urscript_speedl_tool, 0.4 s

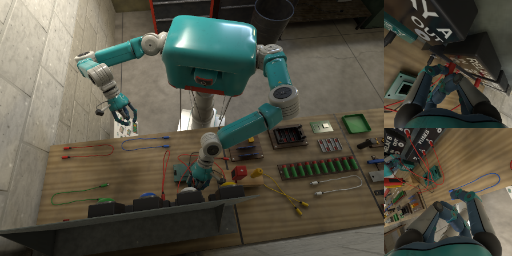R -254 751 374, 35 79 -50, -22 59 78, 0, tips 0 22 80, 15 0 123, 0 -7 98, -15 0 123. L 26 818 108, -22 76 -60, 10 -60 -79, 0, tips 0 -22 80, 7 0 121, 0 8 98, -14 0 124. Base. Camera 1860, 1 91 42, 100 -1 0

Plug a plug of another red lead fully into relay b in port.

speedl(in_tool([0.000, 0.000, 0.000, 0.00, 0.00, 0.00]), a=5) # right
rq_move(255) # right
set_thumb([0.000, 0.000, 0.000]) # right
set_index([0.000, 0.000, 0.000]) # right
set_middle([0.000, 0.000, 0.000]) # right
set_ring([0.000, 0.000, 0.000]) # right
speedl(in_tool([0.002, 0.003, 0.006, -0.02, -0.11, -0.09]), a=5) # left
rq_move(255) # left
set_thumb([0.000, 0.000, 0.000]) # left
set_index([0.000, 0.000, 0.000]) # left
set_middle([0.000, 0.000, 0.000]) # left
set_ring([0.000, 0.000, 0.000]) # left
set_base([0.000, 0.000, 0.000])
